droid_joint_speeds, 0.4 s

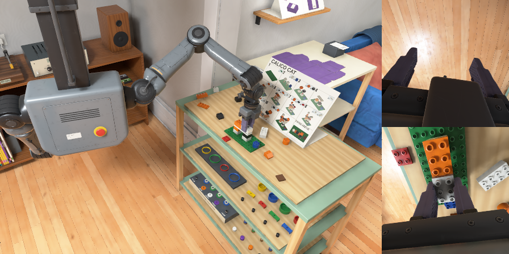R joints 140 50 68 99 65 26 -90, -52 -715 866, 0 0 -100, 31 -95 0, 30. L joints 19 -3 -8 82 0 -101 8, 534 176 602, 0 0 -100, 0 -100 0, 94. Torso joints 241. Base. Camera -1026 -94 1755, 74 -26 -62, -31 -95 2

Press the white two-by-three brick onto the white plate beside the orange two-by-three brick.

[-0.03, 0.01, 0.05, 0.04, -0.03, -0.04, -0.03, 0.79, 0.00, 0.00, 0.00, 0.00, 0.00, 0.00, 0.00, 0.00, 0.000, 0.000, 0.000, 0.000]
